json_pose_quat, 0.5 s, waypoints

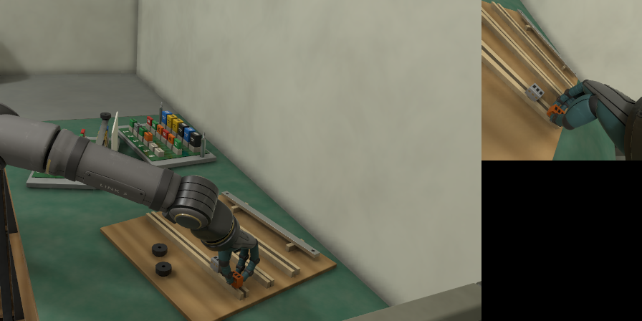R 588 -319 42, 5 1 -100, 98 21 5, 10, tips 13 27 104, 21 50 106, 5 51 105. Base. Camera 192 -976 590, 46 80 -39, 88 -46 11
{"arm": {"position": [0.588, -0.319, 0.042], "rotation": [0.014, 0.627, 0.778, 0.021], "gripper": 0.010, "thumb": [0.013, 0.027, 0.104], "index": [0.021, 0.050, 0.106], "middle": [0.005, 0.051, 0.105]}, "base": [0.000, 0.000, 0.000]}

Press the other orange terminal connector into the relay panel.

{"arm": {"position": [0.592, -0.277, 0.091], "rotation": [0.015, 0.629, 0.777, 0.021], "gripper": 0.000, "thumb": [0.014, 0.039, 0.101], "index": [0.019, 0.043, 0.104], "middle": [0.006, 0.047, 0.104]}, "base": [0.000, -0.001, 0.000]}
